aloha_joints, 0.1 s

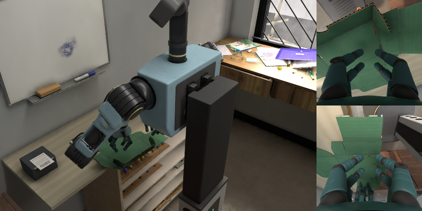R joints 42 60 -90 128 -131 56 77, 282 -119 932, 3 32 -95, -100 8 0, 24, tips 18 -20 131, 19 20 131, -19 20 131, -19 -20 131. L joints 31 28 -74 112 -150 95 137, 330 67 921, 11 7 -99, 46 88 11, 24, tips 19 20 131, 19 -20 131, -19 -19 131, -19 20 131. Torso joints 873. Base. Camera -519 763 1865, 55 -63 -55, -76 -65 0
[0.535, 0.493, -1.294, 1.959, -2.625, 1.659, 2.383, 0.21, 0.019, 0.020, 0.131, 0.019, -0.020, 0.131, -0.019, -0.019, 0.131, -0.019, 0.020, 0.131, 0.741, 1.055, -1.564, 2.241, -2.284, 0.970, 1.349, 0.21, 0.018, -0.020, 0.131, 0.019, 0.020, 0.131, -0.019, 0.020, 0.131, -0.019, -0.020, 0.131, 0.873, 0.000, 0.000, 0.000]

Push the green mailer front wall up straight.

[0.591, 0.509, -1.390, 2.012, -2.634, 1.663, 2.349, 0.22, 0.019, 0.020, 0.131, 0.019, -0.020, 0.131, -0.019, -0.020, 0.130, -0.019, 0.020, 0.131, 0.741, 1.056, -1.564, 2.241, -2.284, 0.970, 1.349, 0.21, 0.019, -0.020, 0.131, 0.019, 0.020, 0.131, -0.019, 0.021, 0.131, -0.019, -0.020, 0.131, 0.873, 0.000, 0.000, 0.000]
